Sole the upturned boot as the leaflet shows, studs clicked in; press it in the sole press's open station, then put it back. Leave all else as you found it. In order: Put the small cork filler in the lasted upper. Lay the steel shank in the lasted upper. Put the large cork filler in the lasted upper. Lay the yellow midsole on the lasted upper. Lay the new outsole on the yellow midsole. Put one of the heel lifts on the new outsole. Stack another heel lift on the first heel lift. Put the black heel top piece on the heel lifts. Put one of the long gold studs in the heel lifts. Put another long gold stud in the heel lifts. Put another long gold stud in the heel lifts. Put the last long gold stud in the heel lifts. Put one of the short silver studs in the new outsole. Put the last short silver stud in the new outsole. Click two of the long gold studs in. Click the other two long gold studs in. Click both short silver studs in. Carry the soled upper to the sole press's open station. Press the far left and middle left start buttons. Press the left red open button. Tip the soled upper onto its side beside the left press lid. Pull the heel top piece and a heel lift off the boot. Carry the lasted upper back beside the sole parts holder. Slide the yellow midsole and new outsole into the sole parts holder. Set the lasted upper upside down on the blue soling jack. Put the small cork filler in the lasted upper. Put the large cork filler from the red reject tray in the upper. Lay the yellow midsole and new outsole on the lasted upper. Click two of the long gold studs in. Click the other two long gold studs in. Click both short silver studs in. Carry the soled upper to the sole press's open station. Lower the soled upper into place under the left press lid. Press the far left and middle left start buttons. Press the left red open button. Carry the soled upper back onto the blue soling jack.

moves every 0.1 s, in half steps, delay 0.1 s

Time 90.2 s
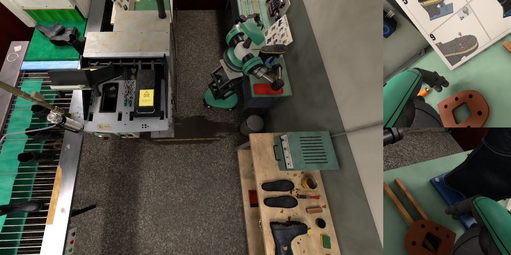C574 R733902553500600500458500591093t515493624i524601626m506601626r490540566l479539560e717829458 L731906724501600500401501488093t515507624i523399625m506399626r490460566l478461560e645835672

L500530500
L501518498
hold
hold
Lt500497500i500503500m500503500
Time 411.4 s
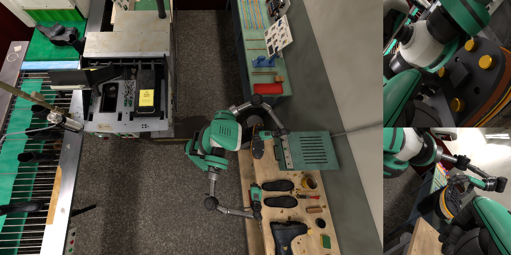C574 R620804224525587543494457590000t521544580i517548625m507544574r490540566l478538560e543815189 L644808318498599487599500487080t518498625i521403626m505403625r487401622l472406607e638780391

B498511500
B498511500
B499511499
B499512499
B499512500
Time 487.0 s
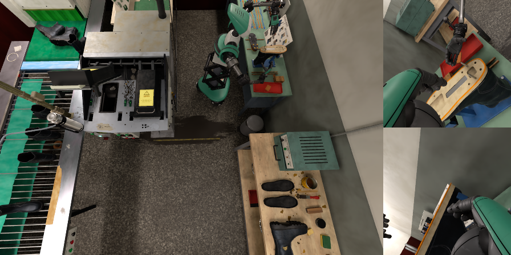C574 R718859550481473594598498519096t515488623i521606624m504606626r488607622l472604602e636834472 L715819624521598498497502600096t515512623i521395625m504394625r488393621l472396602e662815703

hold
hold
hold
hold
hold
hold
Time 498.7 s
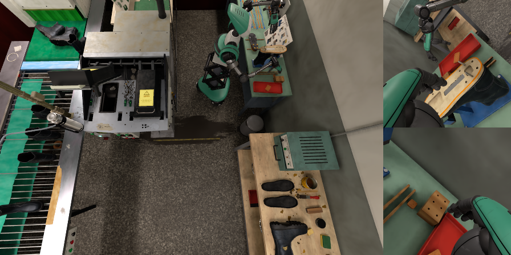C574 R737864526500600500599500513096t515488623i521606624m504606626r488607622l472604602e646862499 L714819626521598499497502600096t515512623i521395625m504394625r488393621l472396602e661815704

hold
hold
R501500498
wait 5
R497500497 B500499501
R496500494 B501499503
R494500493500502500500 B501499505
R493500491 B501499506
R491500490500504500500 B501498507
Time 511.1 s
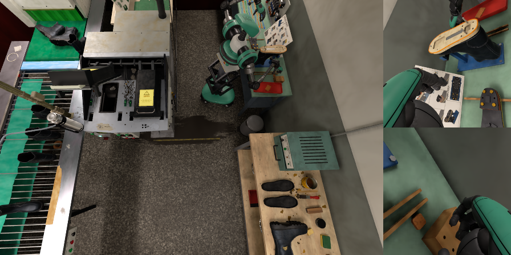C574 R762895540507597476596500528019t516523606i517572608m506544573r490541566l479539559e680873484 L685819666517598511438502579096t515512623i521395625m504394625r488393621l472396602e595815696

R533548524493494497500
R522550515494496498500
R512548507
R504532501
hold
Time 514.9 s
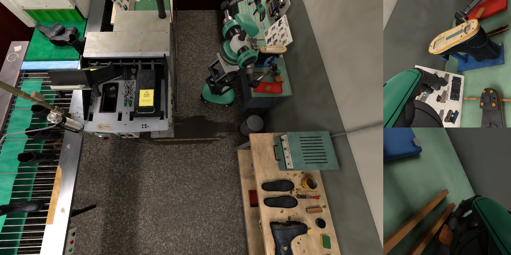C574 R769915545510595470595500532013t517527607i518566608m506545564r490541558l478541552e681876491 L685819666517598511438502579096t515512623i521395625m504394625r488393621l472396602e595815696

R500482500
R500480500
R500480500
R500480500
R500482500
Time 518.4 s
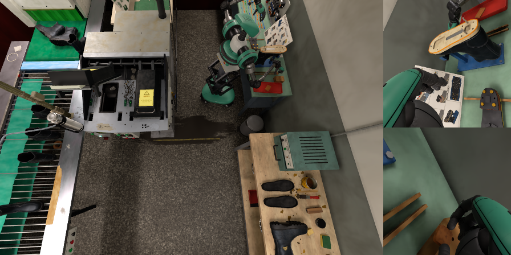C574 R769897541510595470595500532013t517527606i518566608m506545564r490541558l478541552e684873488 L685819666517598511438502579096t515512623i521395625m504394625r488393621l472396602e595815696

R475412503498504499500
R474410507498506499500
R473410509499506502500
R472410510e538476517
R472410510499504502500
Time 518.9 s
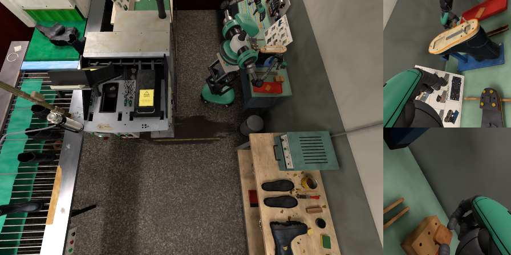C574 R763875542510595469596500529013t517527606i518566608m506545564r490541558l478541552e690869489 L685819666517598511438502579096t515512623i521395625m504394625r488393621l472396602e595815696

R472410510500504500500
R471410512500504500500e545460518
R470414516500504500500e554408472
R465420523500506500500e558360441
R457432526501508503500e546342443
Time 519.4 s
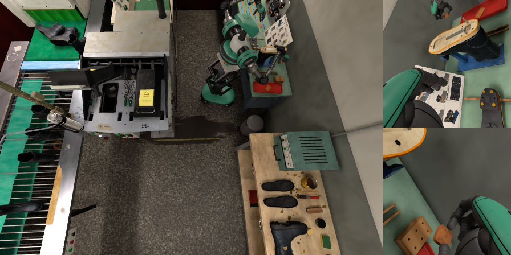C574 R755852546509595469596499527013t517527606i518566608m506545564r490541558l478541552e701857491 L685819666517598511438502579096t515512623i521395625m504394625r488393621l472396602e595814696

R452450535501508503500e533360470
R451464543501508503500e526382495
R450480551503508503500e522404515
R450488555504508501500e519416527
R451496558502508501500e518422535
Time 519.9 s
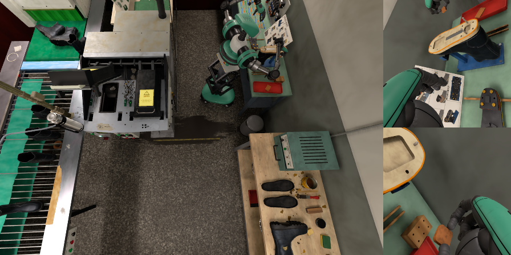C574 R743840555507594468598500520013t517527606i518566608m506545564r490541558l478541552e710824485 L685819666517598511438502579096t515512623i521395625m504394625r488393621l472396602e595815696

R452498556502508501500e516428545
R452498556502508501500e514434551
R449500557499508502500e514440557
R451500558499508502500e512444563
R451500558500508500500e506448567
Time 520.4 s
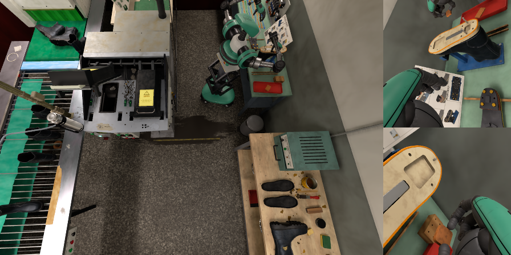C574 R730839569505594467599500513013t517527606i518566608m506545564r490541558l478541552e714806497 L685819666517598512438502579096t515512623i521395625m504394625r488393621l472396602e595814696

R451498558502506501500e502452565
R449498557502506501500e497454572
R453502554502506501500e492454570
R457504549500506500500e486450563
R469514535500504500500e484458545
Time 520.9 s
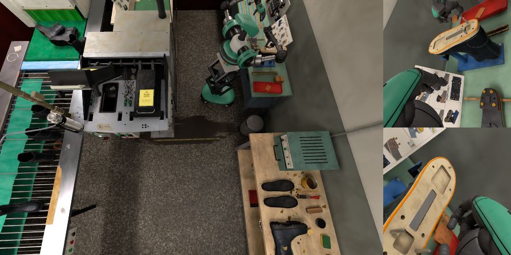C574 R717840584503595467600500506013t517527606i518566608m506545564r490541558l478541552e714793515 L685818666517598511438502579096t515512623i521395625m504394625r488393621l472396602e595814696

R482522519e485468526
R493530506502502501500e489478513
R500532500e489480506
R500532500e489480506
R500530500e489480506
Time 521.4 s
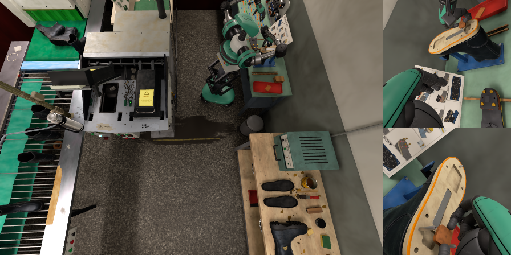C574 R713846589502595467600499504013t517527606i518566608m506545564r490541558l478541552e711785522 L685819666517598511438502579096t515512623i521395625m504394625r488393621l472396602e595815696

R498518499e491486505
Re497496501
R500500500
hold
hold
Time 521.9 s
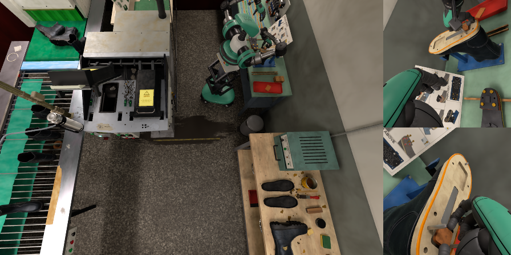C574 R712850589502595468600499504013t517527606i518566608m506545564r490541558l478541552e709782523 L685819666517598511438502579096t515512623i521395625m504394625r488393621l472396602e595815696

R500500500500500504500
R499502497500502506500
R499506497500502504500
R499508497
R500510500
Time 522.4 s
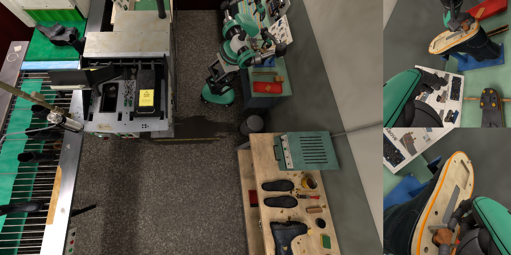C574 R712851589499595468600502503013t517527606i518566608m506545564r490541558l478541552e710783523 L685819666517598511438502579096t515512623i521395625m504394625r488393621l472396602e595815696

R500512500t500501499r500501500
Rt500501500i500499500
Rt500499500i500501500r500499500
Ri500502501r500499500
Rt500498500i500503501
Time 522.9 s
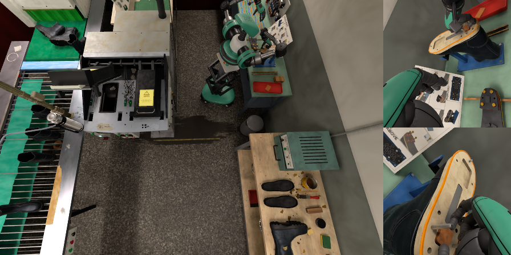C574 R712852589499595468600502503014t518526607i518566607m506545564r490542558l478541552e710784523 L685819666517598511438502579096t515512623i521395625m504394625r488393621l472396602e595815696

Rt499497500i499504501
Rt499496500i499507501m500500502r500500501l500499501
Ri499508501m500499505r500500503l500499504
Ri499508501m500499507r500499504
Rm500500506
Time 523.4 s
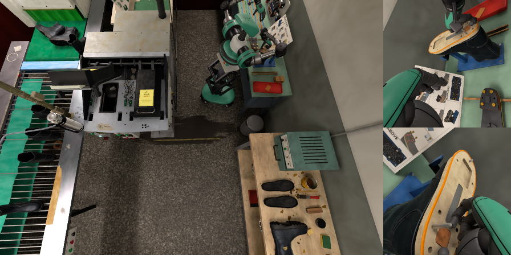C574 R712852589499595468600502503020t517522607i517570607m506544566r490541559l478540554e710784523 L685819666517598511438502579096t515512623i521395625m504394625r488393621l472396602e595815696

Ri499505502m500500505r500500502l500500502
Rr500500502
Ri499502502r500500502l500500502
Ri499501502r500500502
Rr500500502
Rr500500502
Rl501499501
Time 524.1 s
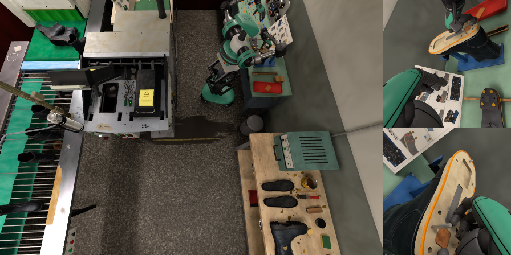C574 R712852589499595468600502503022t517521607i516574608m506544574r490540565l478540558e710784523 L685819666517598511438502579096t515512623i521395625m504394625r488393621l472396602e595815696

Ri500500502r500500501
hold
Ri500500501
hold
hold
hold
hold
Ri500500501
hold
hold
hold
Ri500499501
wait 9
R499476497e490480494
R499450497499496502500t500497500i500503501e474454485
R501438492501488503500t499492503i499508503e473456466
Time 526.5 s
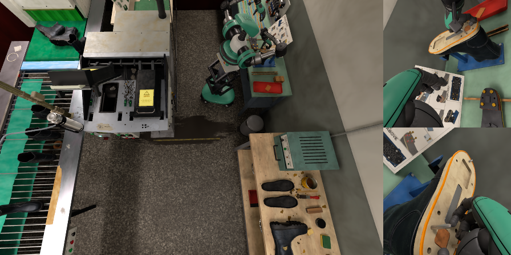C574 R712851589499595468600502503021t517522607i517572608m506544574r490540566l479539559e709783523 L685819666517598511438502579096t515512623i521395625m504394625r488393621l472396602e595815696

R502450484503476503500t498489507i498511507
R504468478506468502500
R508484475506464502500
R508492475503462503500t499498502i500501501
R506492474503462503500t500499501
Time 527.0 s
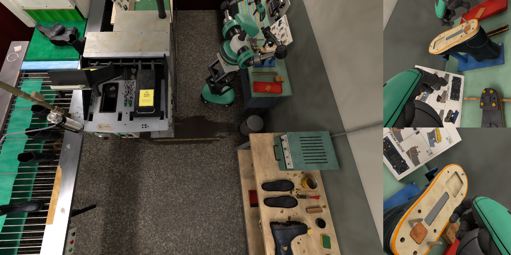C574 R714840585504596471597504524038t515510614i515584615m506544574r490540566l479539559e706778509 L685819666517598511438502579096t515512623i521395625m504394625r488393621l472396602e595815696

R506492474506462502500
R506494474506462502500
R506494474505462504500e484528427
R508494473505462504500
R508492473505462504500
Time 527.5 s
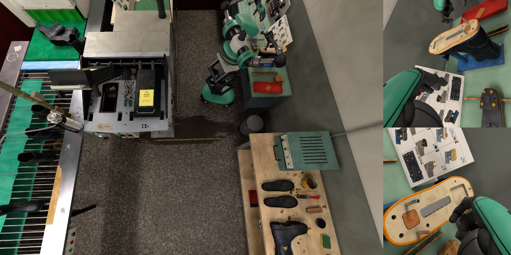C574 R716839578510597476583505556039t515510615i515584616m506544574r490540566l479539559e704785491 L685819666517598511438502579096t515512623i521395625m504394625r488393621l472396602e595815696

R508492475505462504500
R506492474505462504500
R507494473505462504500
R508494473504462501500
R508494475504460501500
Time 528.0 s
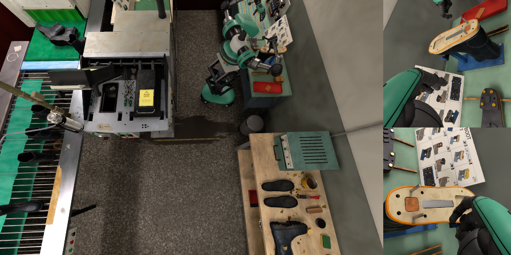C574 R718837572514598484559505580039t515510615i515584616m506544574r490540566l479539559e698796474 L685819666517598511438502579096t515512623i521395625m504394625r488393621l472396602e595815696

R508494473505460504500
R509496471505462504500
R511502468503462503500
R510510463503462503500
R513520458503462503500
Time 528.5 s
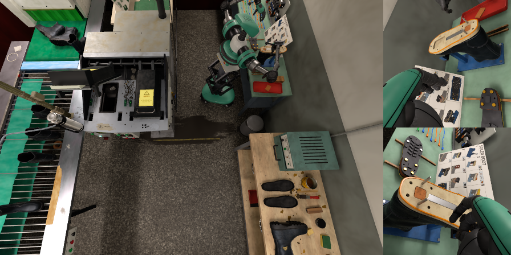C574 R720836565515599493528503596039t515510615i515584616m506544574r490540566l479539559e691805464 L685819666517598511438502579096t515512623i521395625m504394625r488393621l472396602e595815696

R515532452502462505500
R519542447500460504500
R520550444500460504500
R521560437499460504500
R521570431498462506500
